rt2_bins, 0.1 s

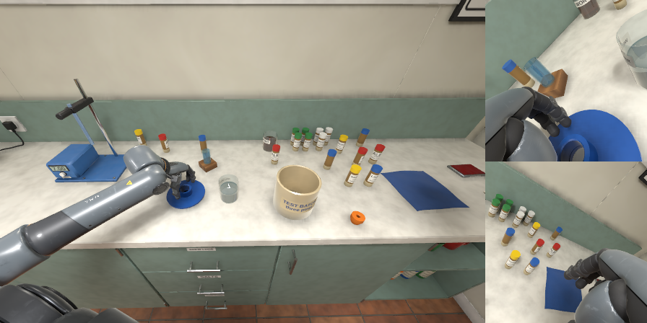R 520 -313 376, 0 0 -100, 100 0 0, 96, tips 17 -13 122, 29 106 123, 6 107 125, -18 107 121. L 495 403 44, 0 -1 -100, -100 -6 0, 70, tips 17 -3 123, 28 -90 125, 6 -90 125, -13 -40 67. Head 21 39. Camera 130 31 544, 73 28 -62, 36 -93 0

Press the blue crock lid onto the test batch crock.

0 128 128 128 128 128 128 0 128 128 128 128 128 128 128 128 128 128 128 128 128 128 125 128 128 128 107 128 124 128 127 132 128 128 132 128 128 128 128 128 128
